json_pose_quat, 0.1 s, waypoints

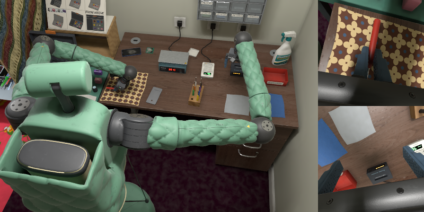R 724 -649 430, 0 0 -100, 21 98 0, 110. L 647 84 205, 0 57 -82, 100 0 0, 11. Base. Camera -483 -491 1673, 57 15 -81, 19 -98 -5
{"right": {"position": [0.724, -0.649, 0.430], "rotation": [0.000, -0.106, -0.994, -0.001], "gripper": 0.110}, "left": {"position": [0.647, 0.084, 0.205], "rotation": [0.212, -0.674, -0.675, -0.212], "gripper": 0.011}, "base": [0.000, 0.000, 0.000]}

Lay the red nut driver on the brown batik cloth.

{"right": {"position": [0.723, -0.650, 0.429], "rotation": [0.000, -0.102, -0.995, 0.000]}, "left": {"position": [0.647, 0.083, 0.199], "gripper": 0.000}}
